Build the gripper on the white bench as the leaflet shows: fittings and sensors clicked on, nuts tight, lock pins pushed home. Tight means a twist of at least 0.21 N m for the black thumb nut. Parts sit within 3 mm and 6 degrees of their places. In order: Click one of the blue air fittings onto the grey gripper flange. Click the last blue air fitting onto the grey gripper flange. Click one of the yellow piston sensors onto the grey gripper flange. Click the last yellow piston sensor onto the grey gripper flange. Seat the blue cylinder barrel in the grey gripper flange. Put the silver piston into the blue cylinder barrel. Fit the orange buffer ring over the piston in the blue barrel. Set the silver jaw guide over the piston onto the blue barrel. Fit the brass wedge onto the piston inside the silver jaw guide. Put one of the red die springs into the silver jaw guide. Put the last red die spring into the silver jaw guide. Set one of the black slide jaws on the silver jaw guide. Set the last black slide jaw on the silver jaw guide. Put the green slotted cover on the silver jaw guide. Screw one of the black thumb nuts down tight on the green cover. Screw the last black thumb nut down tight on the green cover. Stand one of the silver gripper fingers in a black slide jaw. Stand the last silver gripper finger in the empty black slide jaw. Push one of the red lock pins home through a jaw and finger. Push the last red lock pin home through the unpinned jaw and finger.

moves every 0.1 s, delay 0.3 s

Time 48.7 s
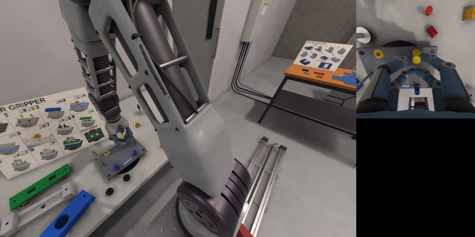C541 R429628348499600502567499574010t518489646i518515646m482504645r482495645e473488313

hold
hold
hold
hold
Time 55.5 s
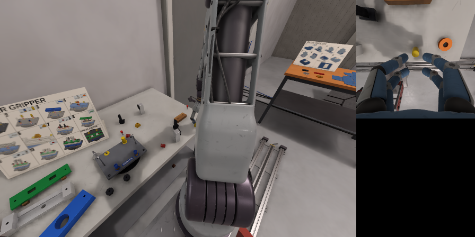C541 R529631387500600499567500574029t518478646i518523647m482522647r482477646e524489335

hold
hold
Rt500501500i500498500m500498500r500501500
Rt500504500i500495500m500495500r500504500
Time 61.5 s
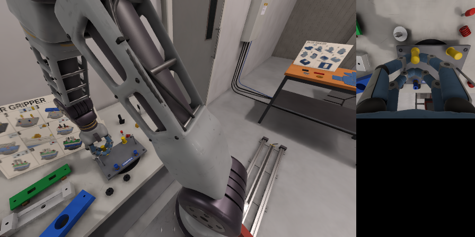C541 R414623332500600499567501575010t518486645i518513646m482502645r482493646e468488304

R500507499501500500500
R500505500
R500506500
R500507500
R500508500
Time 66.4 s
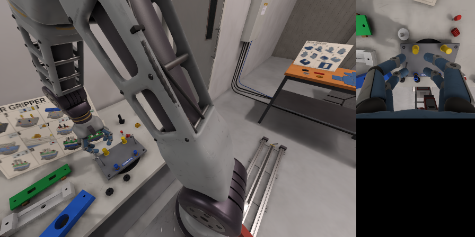C541 R413611331499600500564501577040t518471647i518527647m482527647r482473647e475483299

R488509448499454500500
R489514448499454500500
R489518450499455500500
R490519451499456500500
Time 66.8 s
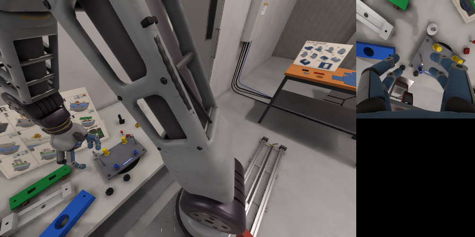C541 R409608312500600500512500599066t518458647i518540647m482540647r482460647e476481291

R489521451499457500500
R490521452499458501500
R490522455499459501500
R493523464500468501500
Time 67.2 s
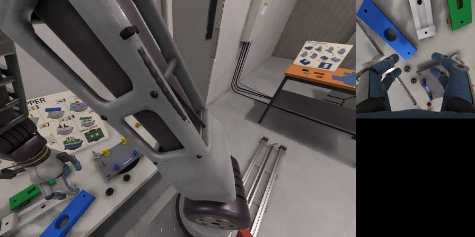C541 R405615291500600500449500586068t518458647i518542647m482542647r482458647e469483283

R495526479500481500500
R498522491499491500500
R499512497
hold
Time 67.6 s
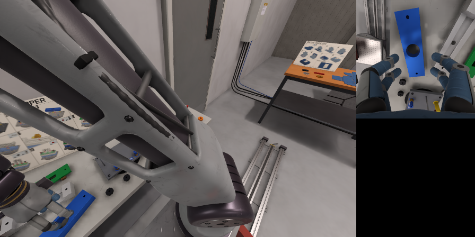C541 R401624273500600500411500545068t518458647i518542647m482542647r482458647e461488275

hold
hold
hold
R501510499
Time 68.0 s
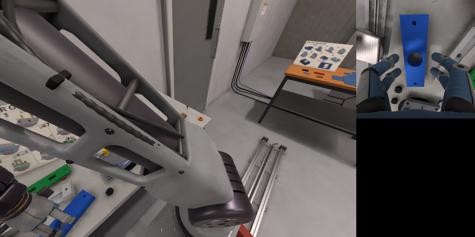C541 R401630270500600499407500538068t518458647i518542647m482542647r482458647e457491274

R501520498501501499500
R501521498
R501514499
R500507499
hold
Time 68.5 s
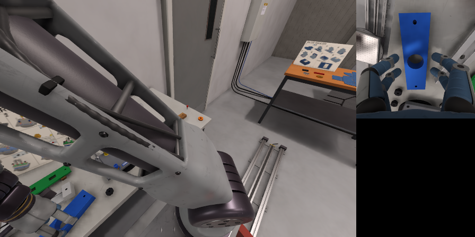C541 R401634270501600499408501538068t518458647i518542647m482542647r482458647e454493273

R500500500
Rt500502500i500498500m500499500r500502500
Rt500505500i500495500m500495500r500505500
Rt500509500i500491500m500492500r500508500
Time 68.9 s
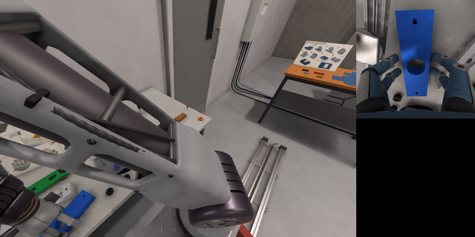C541 R401638269501600500408501539068t518458647i518542647m482542647r482458647e451495273

Rt500511500i500489500m500489500r500511500
Rt500511500i500488500m500488500r500512500
Rt500503499i500494499m500494499r500505499
Rt500516495i500474492m500474492r500524493
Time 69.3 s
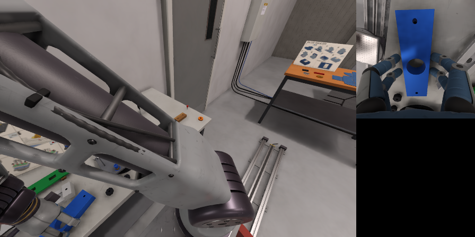C541 R401638269501600500408501539060t518462647i518538647m482538647r482462647e451495273

Rt500530488i500455480m500456480r500542481
Rt500537484i500448473m500449473r500550474
Ri500450474m500450475r500549475
Rt501535485
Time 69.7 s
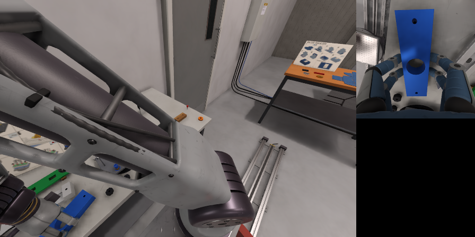C541 R401638269501600500408501539050t518467646i518534647m482534647r482467647e451495273

Rr500548476
hold
hold
hold
R500498499
R499498499
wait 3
R501485502
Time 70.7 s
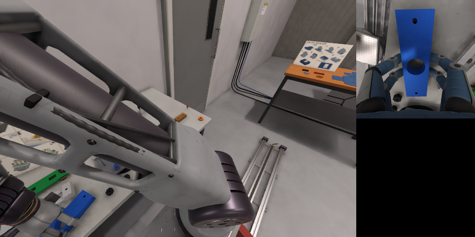C541 R401638269501600500408501539049t519468646i518533646m482533646r482468646e451495273

R502472505
R506462514500502500500
R511458524500504500500
R515456532500505500500
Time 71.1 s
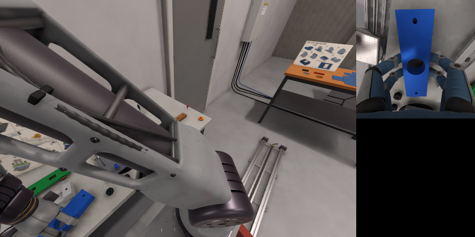C541 R401635270501600500408501539049t519468646i518533646m482533646r482468646e452494273

R515459534500505500500
R515462536500505500500
R516464537500506500500
R518473541500507500500
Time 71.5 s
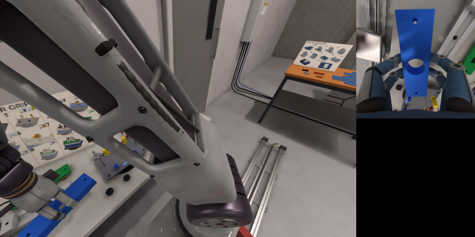C541 R406618280501600499410501544049t519468646i518533646m482533646r482468646e466485278

R520484545500507500500
R521490548501507500500
R521492548501507500500
R521493548500507499500
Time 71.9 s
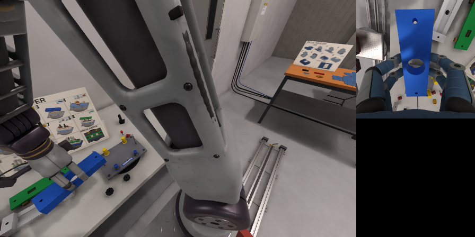C541 R413606296500600499414501552049t519468646i518533646m482533646r482468646e479479283

R522493549500507499500
R521494548501507500500
R519497545501507500500
R513506532501505500500
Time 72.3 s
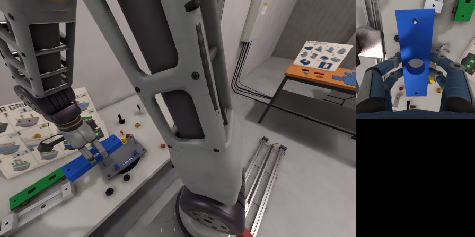C541 R421604316500600498420501560049t519468646i518533646m482533646r482468646e485477289

R507514519501503500500
R503512508
R501505503
R500499500500500500500
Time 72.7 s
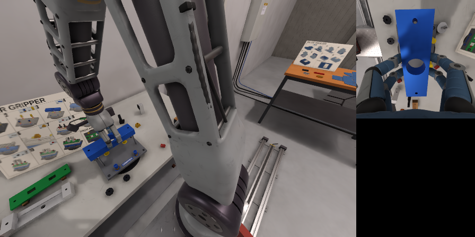C541 R428605332500600499425501567049t519468646i518533646m482533646r482468646e488477296

R500499500
hold
hold
hold
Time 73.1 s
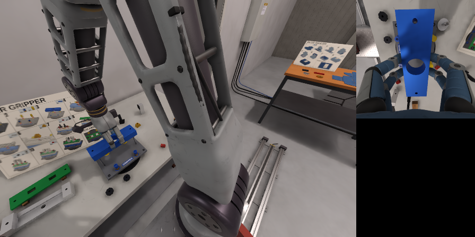C541 R429608333500600499426500567049t519468646i518533646m482533646r482468646e486478298

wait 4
R501501499
R501503499
R501504499500500499500
R500503500t499534486i501450474m501451475r501548476
R500503500i501450474m501451475r501548476
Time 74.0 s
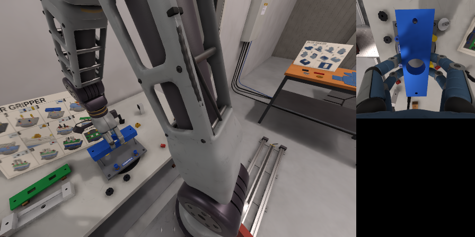C541 R429609333500600499426501567049t519468646i518533646m482533646r482468646e485479298

R500504500i501450474m501451475r501548476
R501506500i501450474m501450475r501548476
R501506500i501450474m501450475r501548476
R500503500i501450474m501450475r501548476
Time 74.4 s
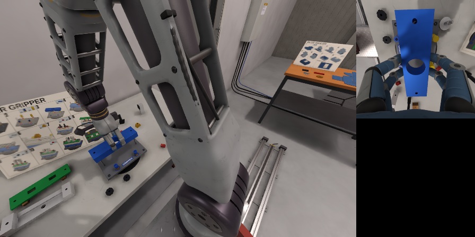C541 R429611333500600499426501567049t518468646i518533646m482533646r482468646e484479299

Ri501450475m501450475r501548476
hold
hold
hold
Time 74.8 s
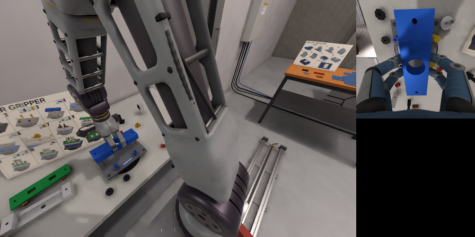C541 R429613333500600499426501567049t518468646i518533646m482533646r482468646e482480300

R500499499503500498500
R499502499504500497500
R499511499
R500523499
R500531498
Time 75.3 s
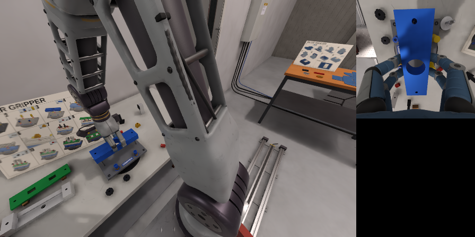C541 R429613333500600499426501567049t518468646i518533646m482533646r482468646e482480300

R500529499
R500520499
R500514499
R500508499
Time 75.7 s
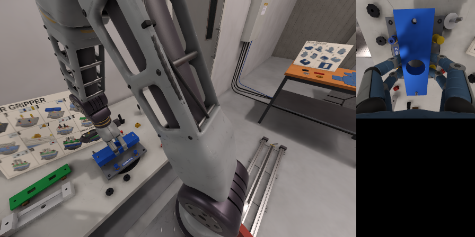C541 R429621333502600501426501567049t517468645i518533646m482533646r482468646e477483303

R500506499
hold
hold
hold
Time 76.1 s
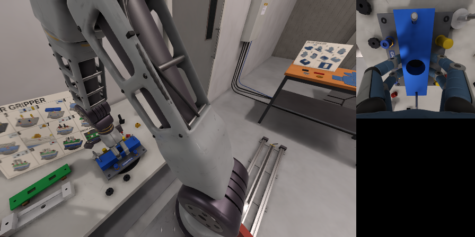C541 R429629333502600502426501567049t517468645i518533646m482533646r482468646e472486305

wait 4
R501501499t501519495i500472492m500472492r500527492
Rt500499500i500499500m500499500r500501500
Ri500500501m500500501r500500501
Ri500500499m500501500r500499500
Rt500499500i500499500
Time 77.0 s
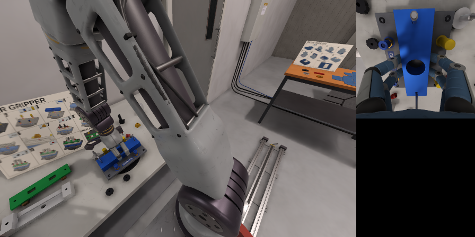C541 R429630333502600502426500567049t518468645i518533646m482533646r482468646e471487306

R500501500i500499500r500499500
Rt500496500i500502500m500502500r500496500
Ri500503500m500503500r500496500
Rt500498500
Rr500498500
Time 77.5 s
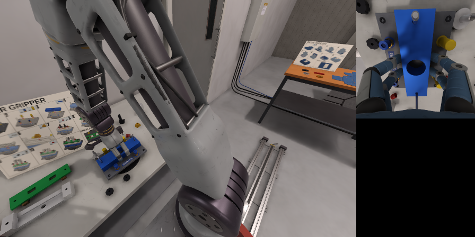C541 R429630333502600502426500567055t518465646i518536646m482536647r482465646e471487306

R500494500t500499501
R500484500t501499501
R495476501500495500500t501503501i500496500m500496500r500504500
R486474502499486500500t501507500i500493500m500493500r500507500
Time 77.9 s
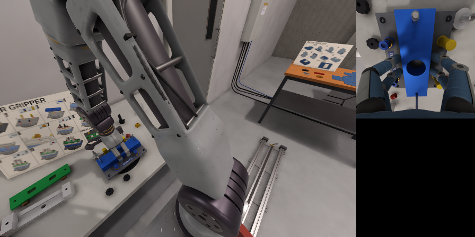C541 R429630333502600502426501567060t518462646i518539646m482539647r482462646e471487306

R473480504499474500500t500510500i500490500m500490500r500511500
R461489506499462500500t500511500i500489500m500488500r500512500
R454497506498454500500t500512500i500488500m500488500r500512500
R452500506498452500500t500507500i500492500m500492500r500507500
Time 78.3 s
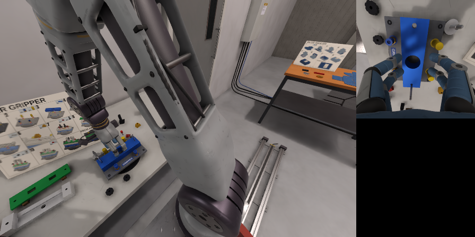C541 R425620334502600501418501557052t519466647i518535646m482535647r482466646e475484303

R454501507499454500500t500510497i500486496m500486496r500514496
R457501506499456501500t500501500i500499500m500499500r500501500
R466506505499465501500t500502501i500499501m500498501r500502501
R479515503499479501500t500506499i500491498m500491498r500509498
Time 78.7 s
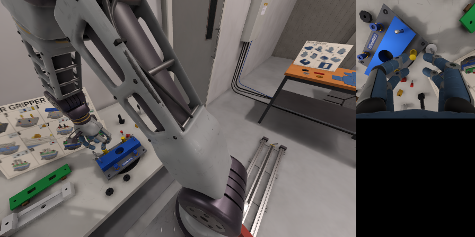C541 R406619336502600500400502495028t518478647i518523646m482523647r482478647e467489305

R490516501500490501500t500520492i500472488m500472487r500527488
R497509500t500499500i500500501m500501500r500499500
R500502500
Rr500487505
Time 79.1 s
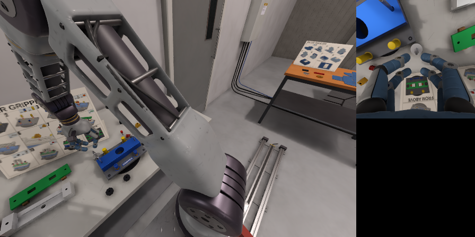C541 R394623338501600499411501455015t518484646i518515645m482515645r482485645e457496307

hold
hold
Ri500501500
hold
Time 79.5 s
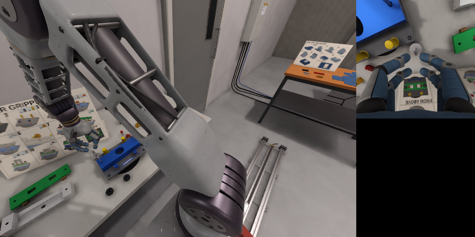C541 R394624338500600499412500453020t518482646i518517647m482518646r482482646e456497308

hold
R500508500501500500500
R500515500
R500520499501500500500
R500518500
R500515500
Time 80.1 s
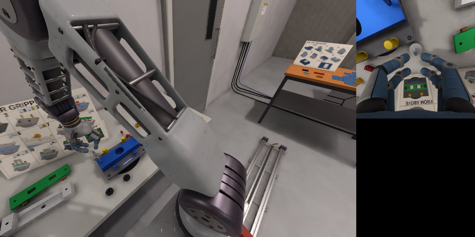C541 R394626338500600500412500453022t518481646i518519647m482519646r482481647e456497308

R500509501
R500505500
hold
hold
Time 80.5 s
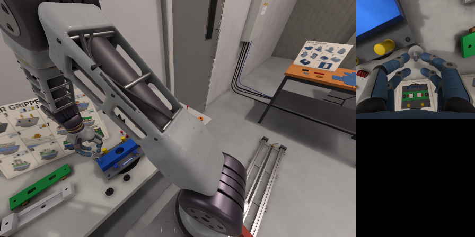C541 R394633338500600501412501453022t518481646i518519647m482519646r482481647e452501309

Rt500501500i500498500m500499500r500502500
Rt500505500i500495500m500496500r500505500
Ri500495500
Rt500505500i500494500m500496500r500505500
Rt500505500i500494500m500496500r500505500
Rt500505500i500494500m500496500r500505500
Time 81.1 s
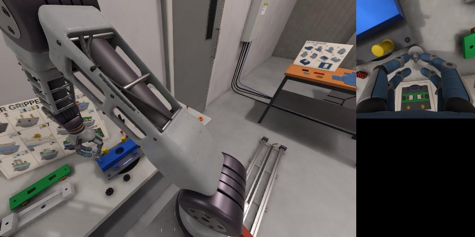C541 R394634338500600501412501453019t518482646i518517647m482518646r482482647e452501310

Rt500500501i500499499m500496500r500505500
Rt500499500m500495500r500505500
Rr500505500
Rm500495500r500505500
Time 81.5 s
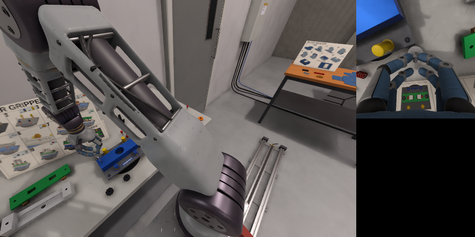C541 R394634338500600501412501453009t518488647i518512648m482513646r482488647e452501310

Rm500495500
Rt500502499m500499499r500502499
Rt500509496i500490496m500491495r500511494
Rt500514493i500481491m500483490r500519489
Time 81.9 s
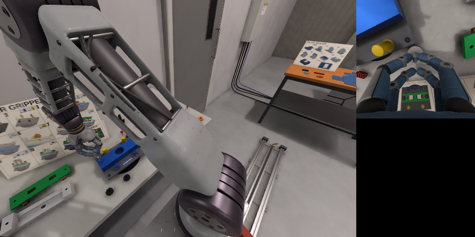C541 R394634338500600501412501453010t518486647i518513647m482509647r482494647e452501310

Rt500510496i500486494m500487494r500513493
hold
Ri500486494r500513494
Rm500487494
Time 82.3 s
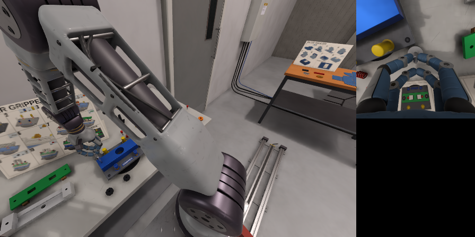C541 R394634338500600501412501453006t518489646i518511646m482507645r482496646e452501310

Rt500509496i500485494r500514493
R500497500t500510496i500485493m500486493
R500487500i500484493m500485493r500515492
R501475500t500511496
R506463500t500511495i500483492m500484492r500516491
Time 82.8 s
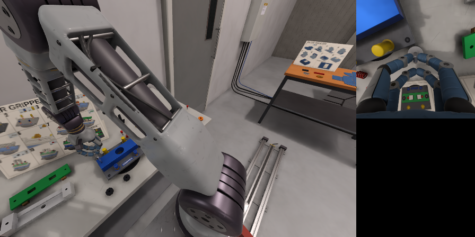C541 R394634338500600501412501453006t518489646i518511646m482507646r482496646e452501310

R511455500t500512495i500482492m500483492r500517491
R519455499t500514493i500480490m500481490r500520489
R528463499t500515493i500477489m500479489r500522488
R539479499499500499500t500516492i500477488m500478488r500522487
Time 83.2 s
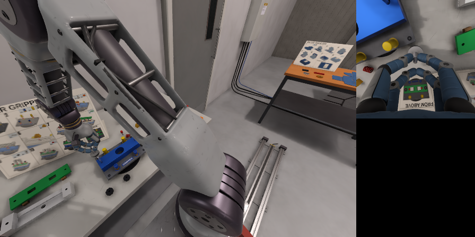C541 R394625338500600501412501453006t518489646i518511646m482507645r482496646e456497307

R546494499r500522487
R550503499499499499500
R548506498
R535512498
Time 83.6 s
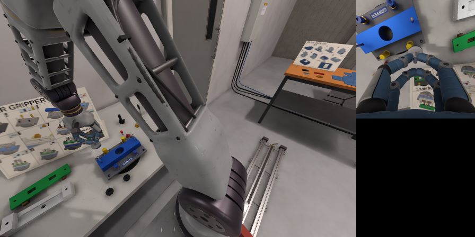C541 R406610338500600501412500453006t518489646i518511646m482507645r482496646e470486303

R520516499
R509513500
R504506500
R501502500
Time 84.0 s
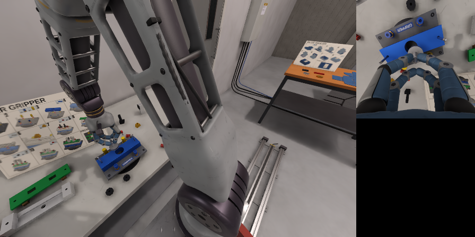C541 R424612337500600500412500453005t518489646i518511646m482506645r482496646e480482302

hold
hold
hold
hold
